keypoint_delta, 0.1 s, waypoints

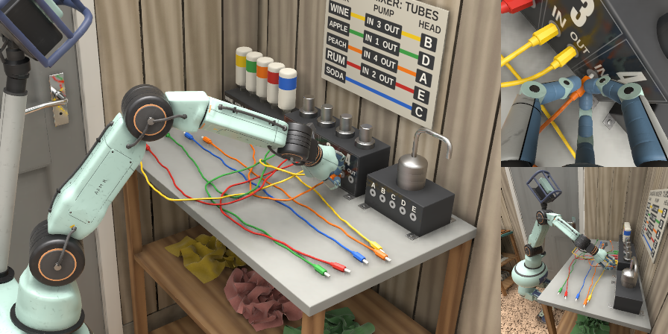R 229 919 1659, 47 66 59, 84 -11 -54, 8, tips 0 -13 145, 6 4 143, -12 9 146. Base. Camera 975, 1 48 88, 100 -1 0

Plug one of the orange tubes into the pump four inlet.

R498499506513502488500501497t500509496i498499499m510492495 B500500500
